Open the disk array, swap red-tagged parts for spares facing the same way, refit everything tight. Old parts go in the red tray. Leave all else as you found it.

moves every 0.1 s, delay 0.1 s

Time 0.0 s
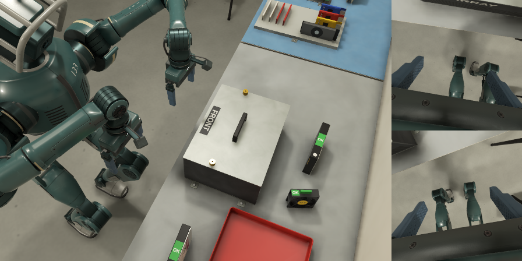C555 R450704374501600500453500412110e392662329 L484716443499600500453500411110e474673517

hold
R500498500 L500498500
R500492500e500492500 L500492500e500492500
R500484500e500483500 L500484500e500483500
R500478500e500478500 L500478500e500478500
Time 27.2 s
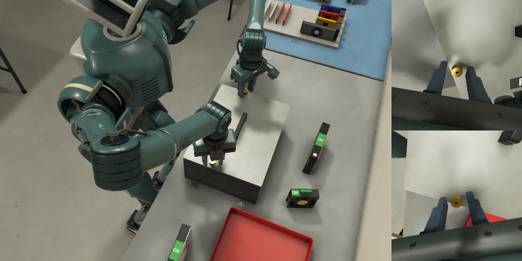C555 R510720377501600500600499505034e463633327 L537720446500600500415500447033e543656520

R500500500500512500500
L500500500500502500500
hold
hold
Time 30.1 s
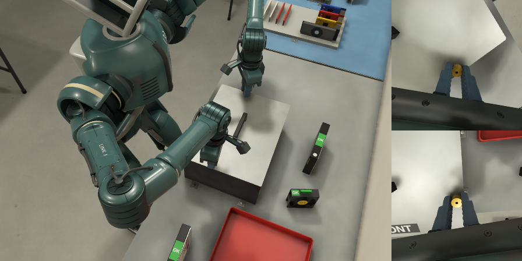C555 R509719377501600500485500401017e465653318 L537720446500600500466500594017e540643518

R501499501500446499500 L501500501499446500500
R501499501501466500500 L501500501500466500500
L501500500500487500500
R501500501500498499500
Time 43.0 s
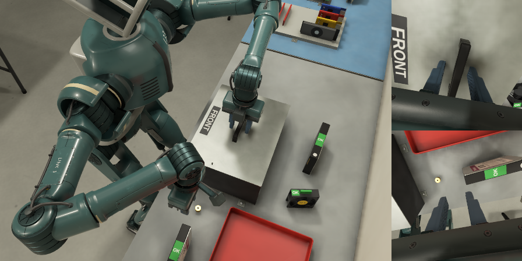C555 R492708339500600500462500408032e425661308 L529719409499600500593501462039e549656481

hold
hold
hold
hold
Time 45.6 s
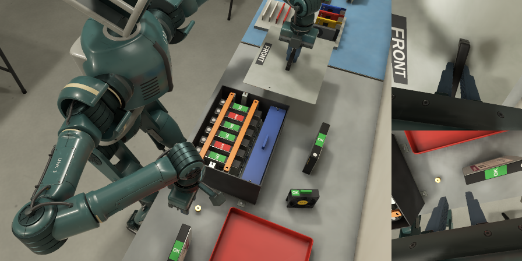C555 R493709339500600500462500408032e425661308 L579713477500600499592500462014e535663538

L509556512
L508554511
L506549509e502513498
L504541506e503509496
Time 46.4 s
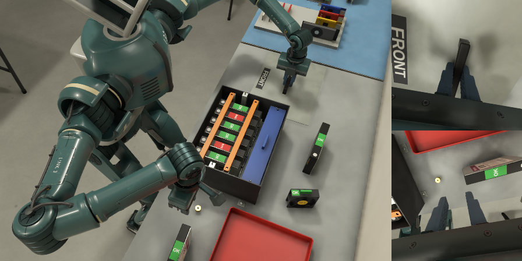C555 R493709339500600500462500408032e425661308 L584751485499600499593500462014e535675538

hold
L500503500500500499526
hold
hold
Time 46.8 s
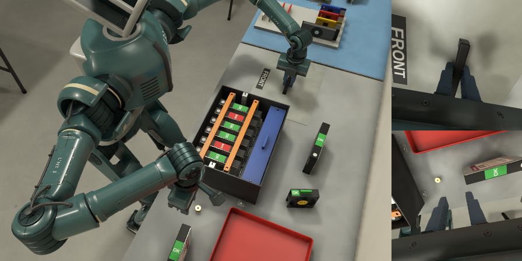C555 R492709339500600500462500408032e425661308 L585752485500600499593500462020e535675537

hold
hold
hold
L500498499
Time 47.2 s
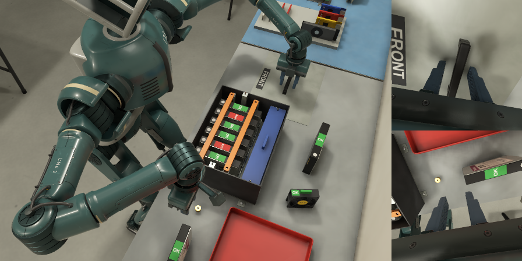C555 R492709339500600500462500408032e425661308 L585752485500600499593499462040e535675538

L498485496
L496471491500500500486
L491464479
L486463467
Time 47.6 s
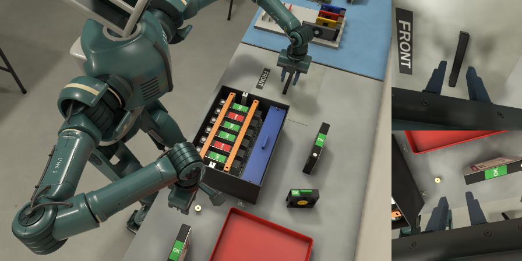C555 R492709339500600500462500408032e425661308 L583744482501600499593499462031e535673538

L483465458
L481469454e514486477
L480471453e515484472
L480473453500500501500e514484470
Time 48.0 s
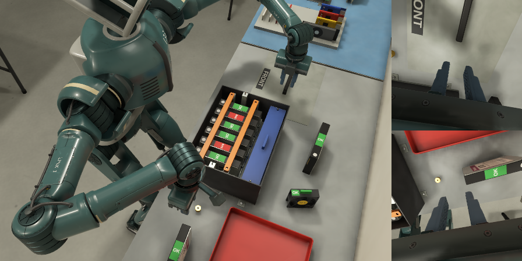C555 R493708339500600500462500408032e425661308 L576729463500600500592499462026e540668531

L480475453
L479476451
L479482450
L478488448
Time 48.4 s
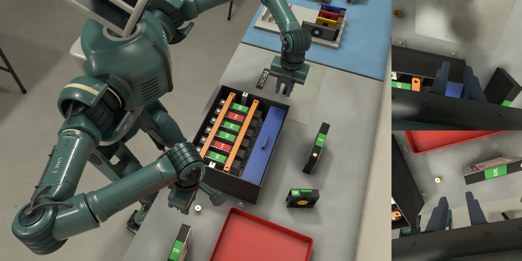C555 R492708339500600500462500408032e425661308 L567718442500600500592500462026e546662517

L478494447
L477498447e505493452
L477498447
L478498448
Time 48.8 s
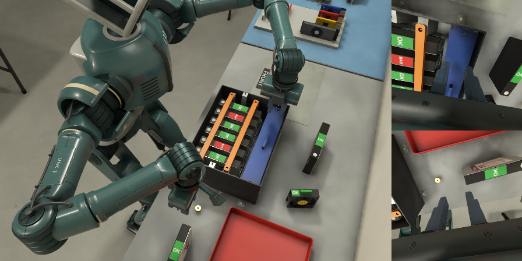C555 R493708339500600500462500408032e425661308 L557716419499600501592501462026e550658496

L481499455
L486499465
L493499482
L498500495
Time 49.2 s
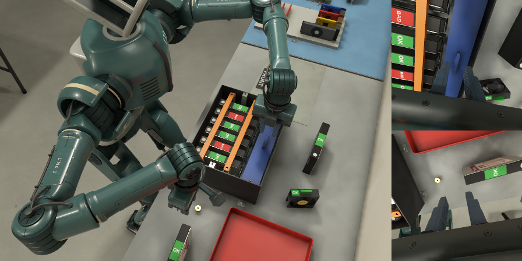C555 R492709339500600500462500408032e425661308 L549715401499600501592501462026e549658477

L500500500
hold
L500502500
L500513499
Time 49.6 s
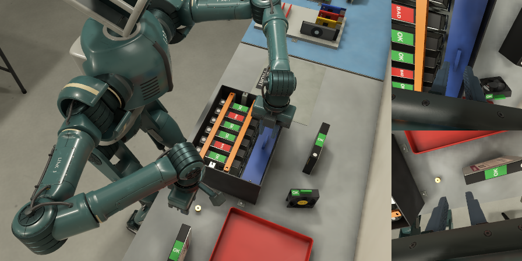C555 R492709339500600500462500408032e425661308 L549715400499600500592501462026e548658476

L500524498499500500500
L499525499
L500519500
L500510500
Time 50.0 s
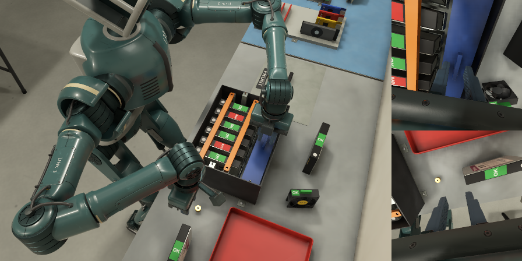C555 R493709339500600500462500408032e425661308 L549724400499600499592501462026e549662475

hold
hold
L500500500500500500474
hold
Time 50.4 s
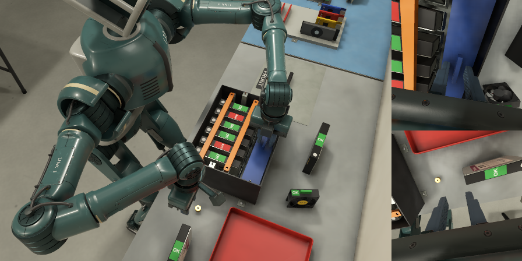C555 R492709339500600500462500408032e425661308 L549726400499600499592500462025e549663475

hold
hold
hold
hold
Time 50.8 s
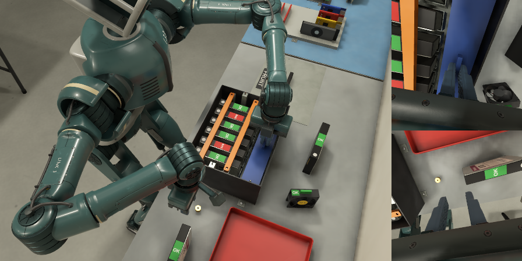C555 R492709339500600500462500408032e425661308 L549726400499600499593501462007e549663475

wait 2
L500487500
L501473502
L505463508
L511463517
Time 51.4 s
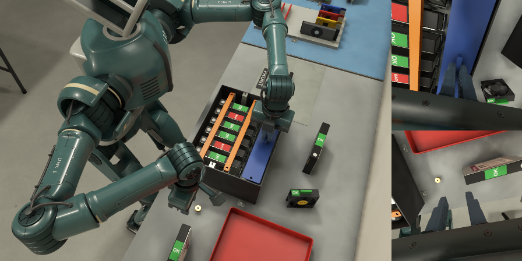C555 R492709339500600500462500408032e425661308 L549718401499600499592500462007e549661476

L520473531
L527486542e502493539
L531495549e501498543
L533499551501500500500e499502544
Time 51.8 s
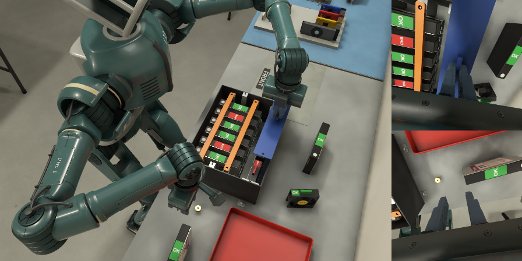C555 R493709339500600500462500408032e425661308 L559708415499600499592500462007e549655488

L534500552
L533500551
L533500551
L533500551
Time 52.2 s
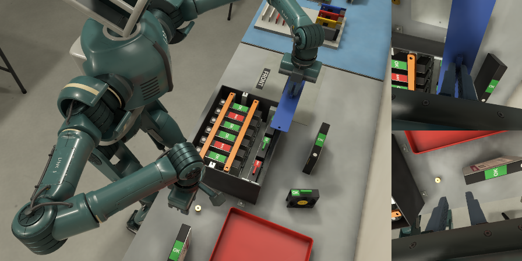C555 R493709339500600500462500408032e425661308 L574708438499600499592500462007e548657507

L534500552
L534502551501499499500
L530510547
L527521542e493508518
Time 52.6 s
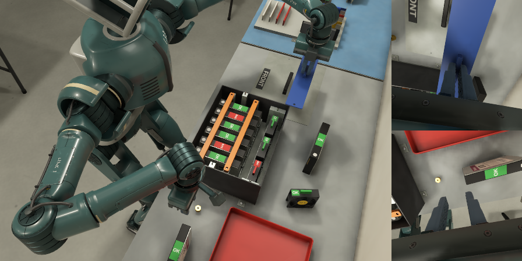C555 R492709339500600500462500408032e425661308 L588709461500600499593500462007e544660520

L521537532
L515550523
L512557518
L510557515
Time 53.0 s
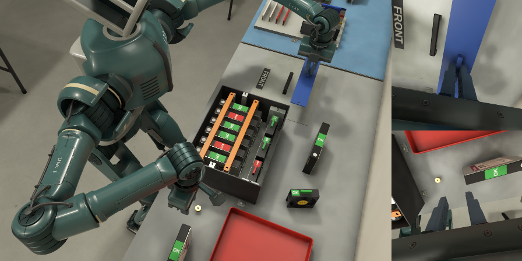C555 R492709339500600500462500408032e425661308 L596727474500600499593500463007e542666526

L507552512
L505542507500501500500
L502530503
L500520501
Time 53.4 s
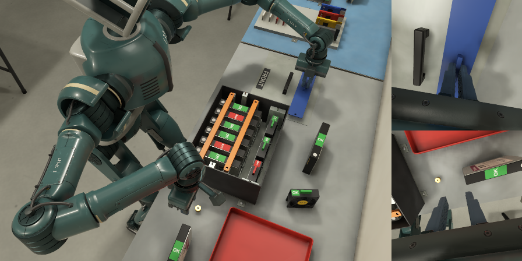C555 R493709339500600500462500408032e425661308 L599748478500600500593500462007e543675526

L500510500
hold
hold
L500503500501500500521
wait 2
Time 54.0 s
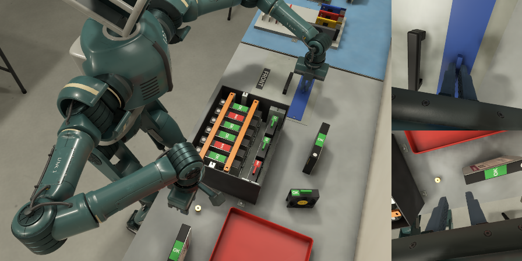C555 R492709339500600500462500408032e425661308 L599751478500600499593500462007e543677525

hold
hold
hold
hold
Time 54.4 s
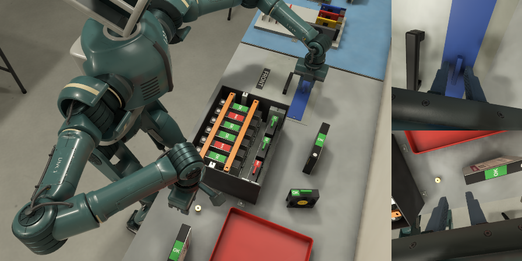C555 R493709339500600500462500408032e425661308 L599752479500600500593500462028e543678525

hold
L499498499500500500506
L495485495
L489472489e499484505
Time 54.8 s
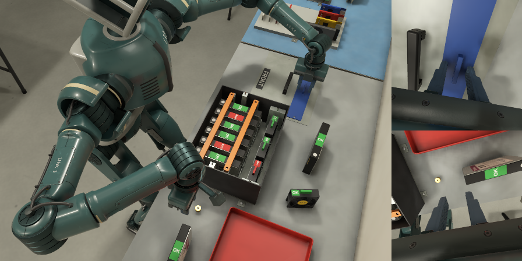C555 R493709339500600500462500408032e425661308 L599751478500600500593500462034e543677525

L478466477
L469466468500499500500
L465468464
L464469462
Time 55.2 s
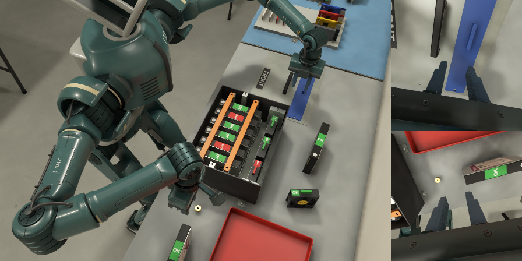C555 R492709339500600500462500408032e425661308 L588736467500600500593500463034e543671526

L464469461499500501500
L463470461
L463472461e506484481
L462474460
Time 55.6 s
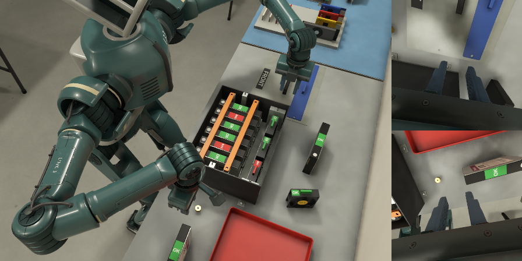C555 R493709339500600500462500408032e425661308 L572723450500600500593500462034e544666522

L461481459
L459488457
L459493457
L458497456e505491460
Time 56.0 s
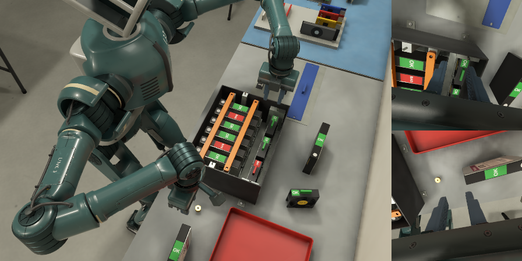C555 R493709339500600500462500408032e425661308 L555715432500600500593500462034e548660509

L458499456e503492457
L458499457e500492454
L464499463
L473499471499501500500
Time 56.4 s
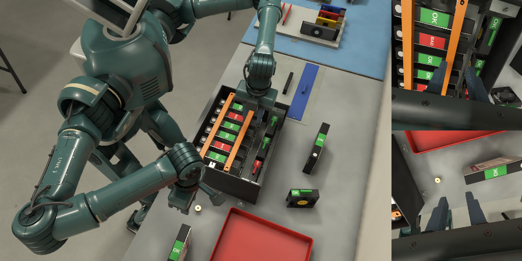C555 R493708339500600500462500408032e425661308 L537714413500600500593500462034e550656489

L485499484
hold
hold
hold
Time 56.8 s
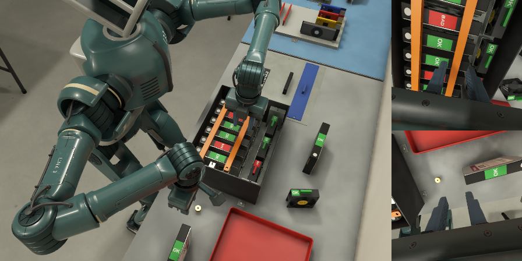C555 R492709339500600500462500408032e425661308 L531714407500600500592500462034e549655480

L501509501
L501518502
L501522501500499501500
L500521500
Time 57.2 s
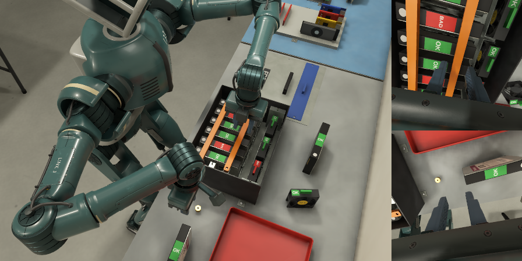C555 R492709339500600500462500408032e425661308 L531719408499600500592500462034e549657481

L500517500500500500500
L500511501
L500505500
hold
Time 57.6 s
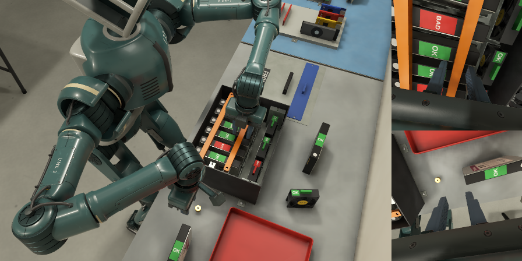C555 R492709339500600500462500408032e425661308 L532726408499600500593501462034e550661480

hold
L500500500500500500466
hold
hold
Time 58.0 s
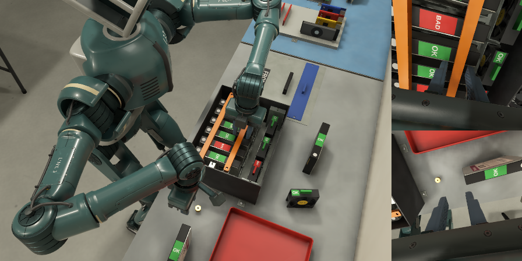C555 R492709339500600500462500408032e425661308 L532726407499600500593501462027e550661480

hold
hold
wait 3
L499493501
L499486501
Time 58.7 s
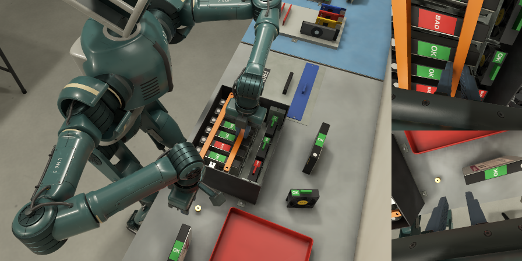C555 R493709339500600500462500408032e425661308 L532726407499600499593501462015e550661480

L500479502
L504481506
L512484520
L520487537
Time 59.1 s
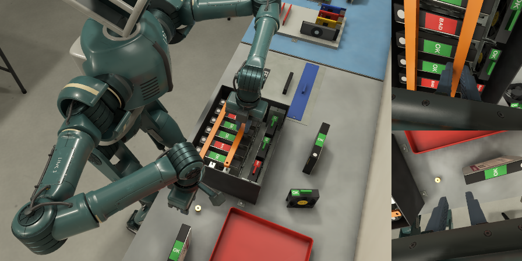C555 R492709339500600500462500408032e425661308 L532719409499600500593501462015e549658482

L525491549
L528494554e495500557
L529495555e490500557
L529494555
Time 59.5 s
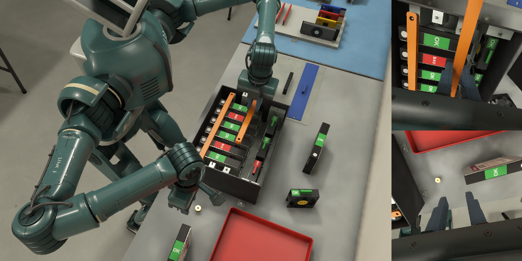C555 R493708339500600500462500408032e425661308 L542715428499600499593500462015e549658504

L528495555
L529495555
L529495556
L529496555
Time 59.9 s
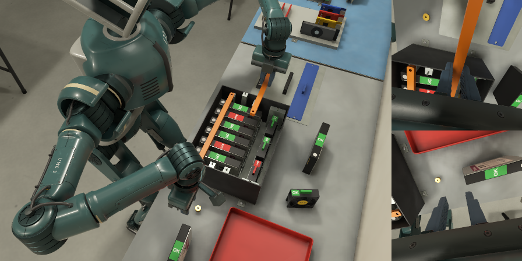C555 R492709339500600500462500408032e425661308 L555712453499600499592500462015e541661527

L527504552
L525516547
L520534538e485512519
L514548528501500499500e489511513
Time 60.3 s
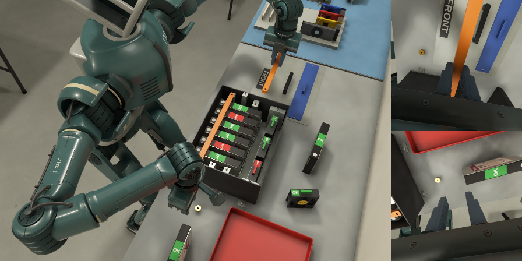C555 R492709339500600500462500408032e425661308 L567714476499600499593500462015e531666542

L511555521
L510557518
L507552515
L504543510
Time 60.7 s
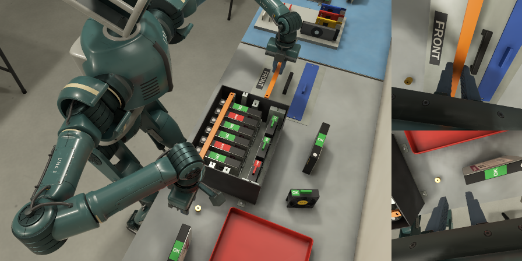C555 R492709339500600500462500408032e425661308 L572738486500600500593500462015e528672546

L502531505
L501520501
L500510500
hold
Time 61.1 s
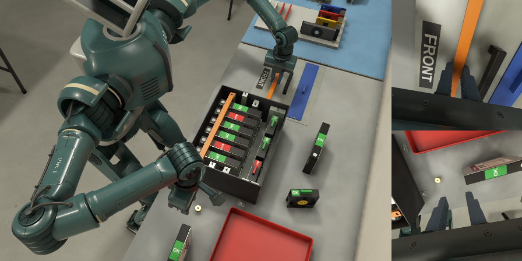C555 R492709339500600500462500408032e425661308 L573752489500600499593500462015e528675546

hold
hold
L500502499501500500521
hold
hold
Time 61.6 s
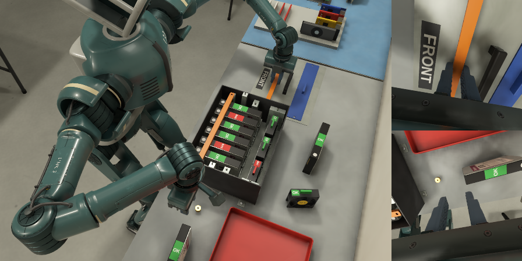C555 R492709339500600500462500408032e425661308 L573752489500600499593500462016e529675545

L499500500
hold
hold
L499498499
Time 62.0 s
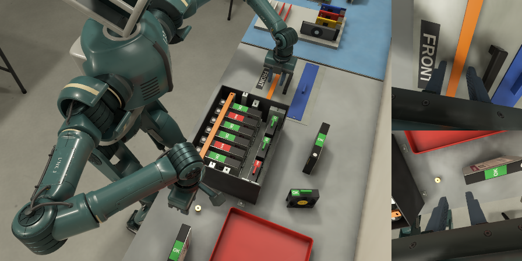C555 R492709339500600500462500408032e425661308 L573753489500600500593500462036e529675545

L495486494
L490473487499500500500
L481466477499500500497
L474464468500500500497e506488493
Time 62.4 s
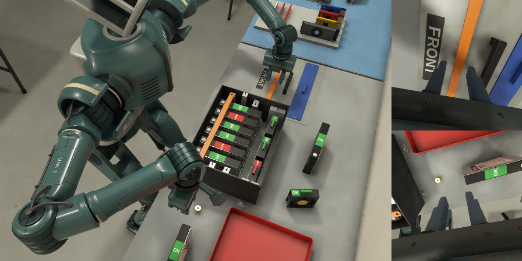C555 R493709339500600500462500408032e425661308 L571747486500600499593500462036e528674546

L470464463e511485487
L468465462
L467466462500500501500
L468466462
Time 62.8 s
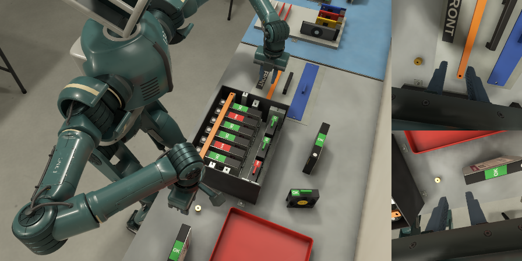C555 R492709339500600500462500408032e425662308 L558731471501600500593499462033e532669541

L468468461
L467470459
L465478458e518480462
L463486456
